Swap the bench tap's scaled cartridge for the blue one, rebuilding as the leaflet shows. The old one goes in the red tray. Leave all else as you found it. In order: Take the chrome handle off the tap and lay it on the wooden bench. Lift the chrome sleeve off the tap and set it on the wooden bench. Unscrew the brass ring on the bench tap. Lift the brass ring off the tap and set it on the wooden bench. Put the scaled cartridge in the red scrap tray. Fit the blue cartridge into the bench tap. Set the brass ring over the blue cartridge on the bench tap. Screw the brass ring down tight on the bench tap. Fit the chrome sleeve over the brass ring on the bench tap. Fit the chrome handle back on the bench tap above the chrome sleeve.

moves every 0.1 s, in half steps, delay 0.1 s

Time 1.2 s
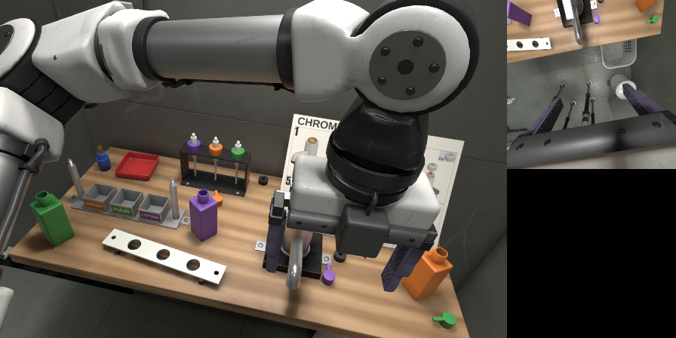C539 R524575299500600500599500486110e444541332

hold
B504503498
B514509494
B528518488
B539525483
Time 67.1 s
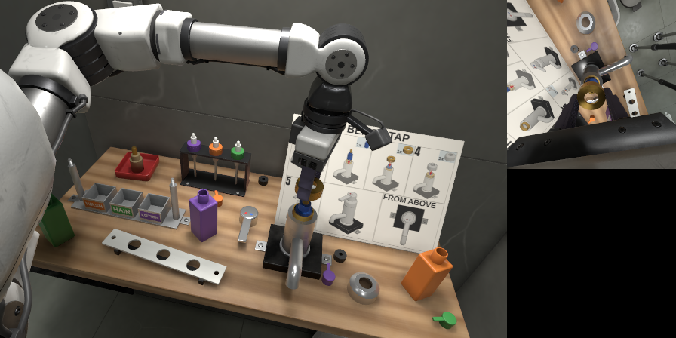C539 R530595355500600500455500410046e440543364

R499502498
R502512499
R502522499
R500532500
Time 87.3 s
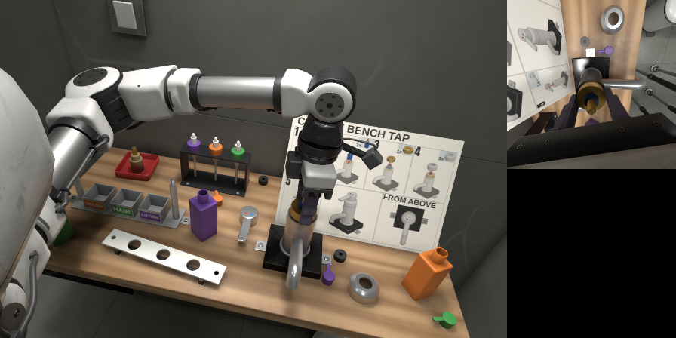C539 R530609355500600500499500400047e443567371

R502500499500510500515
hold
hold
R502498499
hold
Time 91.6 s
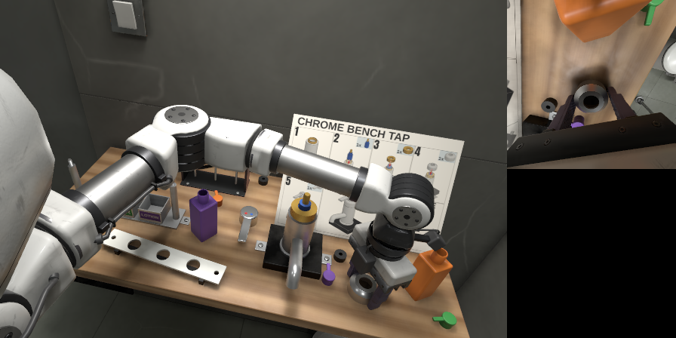C539 R561639335500600500532500405054e475578363

R500500500500500500490
R500500500500500500490
R500500500500500500490
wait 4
R500484500500498500500
R500466500500496500500
R497438502500490500500
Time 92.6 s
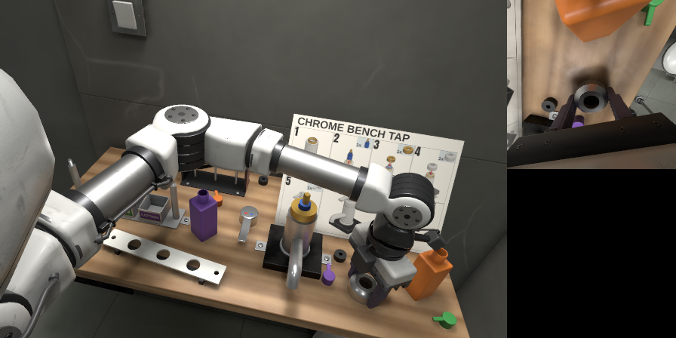C539 R561637335500600500533500406054e475576363

R492414506500484500500
R481398512500480500500
R469394518500476500500
R456400528500476500500
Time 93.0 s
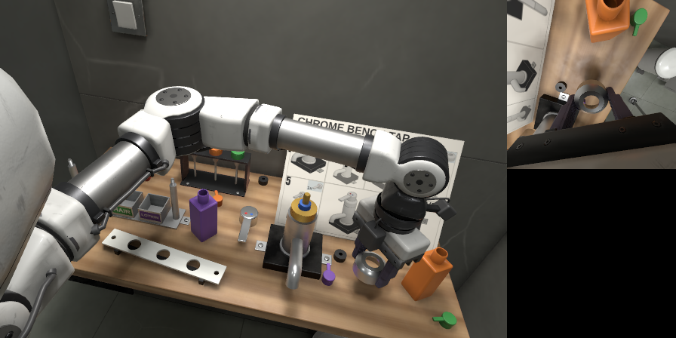C539 R558618336500600500544500410054e471565364

R446408535500476500500
R436418541498476501500e437466512
R428424544498478501500e431472512
R423432548501478502500e424454505
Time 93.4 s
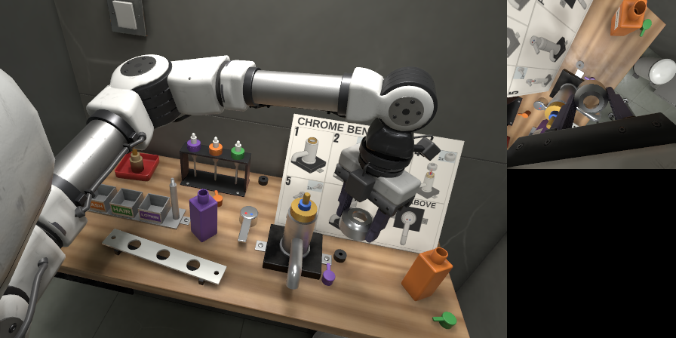C539 R546599344500600500560500420054e458557367

R425442546501478502500e418440497
R439474538500478500500e432464499
R458510527498480501500
R479530516498486501500
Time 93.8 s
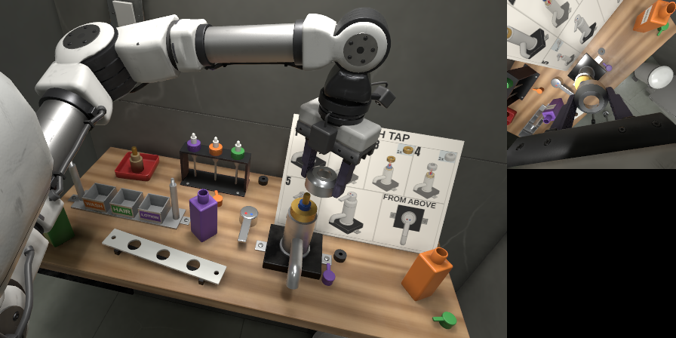C539 R532590353500600500572500431054e443550367

R494532505500492500500
R500520500
hold
hold
